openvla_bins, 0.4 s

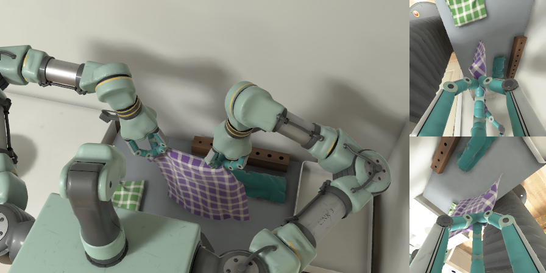R 41 63 1167, -20 54 82, -3 83 -55, 0, tips 0 -8 142, 7 0 142, -8 3 143. L -121 34 1193, 29 62 73, -13 -73 67, 0, tips 0 9 144, 1 -4 142, -8 0 143. Camera 1205, 0 -65 -76

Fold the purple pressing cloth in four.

124 135 109 125 124 127 25 128 128 128 128 128 128 128 128 128 124 135 109 121 128 124 34 128 128 128 128 128 128 128 128 128
